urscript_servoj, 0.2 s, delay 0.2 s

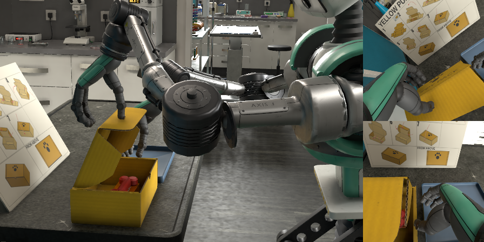R joints 58 49 -52 116 49 -80 88, 516 -116 83, -1 48 -88, 90 -38 -21, 41, tips 15 19 125, 21 75 125, 4 76 126, -13 76 122, -28 77 109. L joints 88 19 -60 87 58 -106 56, 537 29 208, -23 0 -97, -97 -2 23, 52, tips 15 -12 125, 21 -79 125, 4 -80 125, -13 -80 122, -27 -82 110. Torso joints 260. Base. Camera 238 1121 484, 12 -96 -25, -99 -13 2
servoj([1.0037, 0.8559, -0.9040, 2.0198, 0.8618, -1.3904, 1.5444]) # right
rq_move(145) # right
set_thumb([0.015, 0.019, 0.125]) # right
set_index([0.021, 0.075, 0.125]) # right
set_middle([0.004, 0.076, 0.126]) # right
set_ring([-0.013, 0.076, 0.122]) # right
set_little([-0.028, 0.077, 0.109]) # right
servoj([1.5323, 0.3328, -1.0392, 1.5201, 1.0040, -1.8446, 0.9858]) # left
rq_move(117) # left
set_thumb([0.015, -0.012, 0.125]) # left
set_index([0.021, -0.079, 0.125]) # left
set_middle([0.004, -0.080, 0.125]) # left
set_ring([-0.013, -0.080, 0.122]) # left
set_little([-0.027, -0.082, 0.110]) # left
set_torso([0.260])
set_base([0.000, 0.000, 0.0000])

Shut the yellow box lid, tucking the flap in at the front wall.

servoj([0.9974, 0.8499, -0.9173, 2.0142, 0.8368, -1.3842, 1.5490]) # right
rq_move(187) # right
set_thumb([0.013, 0.024, 0.124]) # right
set_middle([0.004, 0.076, 0.125]) # right
set_little([-0.027, 0.077, 0.109]) # right
servoj([1.3783, 0.5053, -1.1724, 1.9425, 0.7134, -1.7092, 1.2131]) # left
rq_move(143) # left
set_thumb([0.015, -0.015, 0.125]) # left
set_base([0.000, 0.000, 0.0003])
